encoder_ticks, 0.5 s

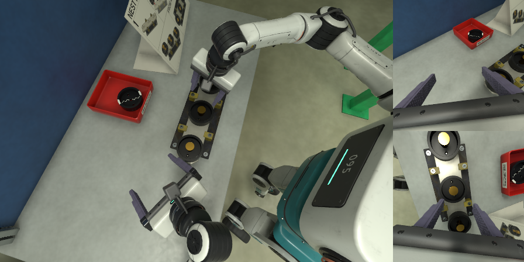R joints 90 15 -78 80 -98 97 149, 531 -37 136, 13 2 -99, 99 8 13, 79. L joints 84 79 -78 141 -124 70 62, 469 270 167, 70 -7 -71, -9 -100 0, 128. Torso joints 362. Base. Camera 360 260 725, 17 -28 -94, -77 -63 5
3076,2216,1155,2958,933,3152,3746,79,3008,2946,1158,3648,631,2850,2750,128,362,0,0,2048

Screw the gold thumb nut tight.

3049,2435,1166,3187,793,3005,3697,121,3008,2945,1158,3648,631,2851,2750,128,362,0,0,2048
